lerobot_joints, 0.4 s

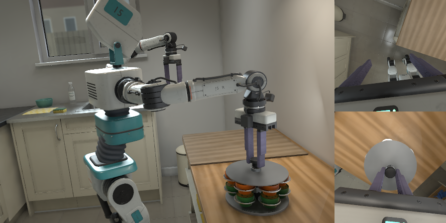R joints 73 103 -70 76 93 -94 -28, 261 -697 995, 0 0 -100, 4 -100 0, 34. L joints 126 27 -99 91 -58 98 -116, 428 104 1166, 0 0 -100, 0 -100 0, 128. Torso joints 384. Base. Camera -367 -1338 1373, 44 87 -22, 88 -47 -8
{"right_j1.pos": 72.6, "right_j2.pos": 103.0, "right_j3.pos": -69.8, "right_j4.pos": 76.0, "right_j5.pos": 92.9, "right_j6.pos": -94.1, "right_j7.pos": -28.5, "right_grip.pos": 27, "left_j1.pos": 126.0, "left_j2.pos": 26.6, "left_j3.pos": -98.6, "left_j4.pos": 91.0, "left_j5.pos": -57.9, "left_j6.pos": 97.5, "left_j7.pos": -115.9, "left_grip.pos": 100, "t1.pos": 384.1, "forward.pos": 0.0, "left.pos": 0.0, "turn_left.pos": 0.0}

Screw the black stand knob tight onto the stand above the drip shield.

{"right_j1.pos": 70.4, "right_j2.pos": 103.0, "right_j3.pos": -68.5, "right_j4.pos": 75.9, "right_j5.pos": 93.5, "right_j6.pos": -93.1, "right_j7.pos": 21.7, "right_grip.pos": 19, "left_j1.pos": 126.0, "left_j2.pos": 26.5, "left_j3.pos": -98.6, "left_j4.pos": 90.8, "left_j5.pos": -57.9, "left_j6.pos": 97.5, "left_j7.pos": -116.0, "left_grip.pos": 100, "t1.pos": 384.3, "forward.pos": 0.0, "left.pos": 0.0, "turn_left.pos": 0.0}
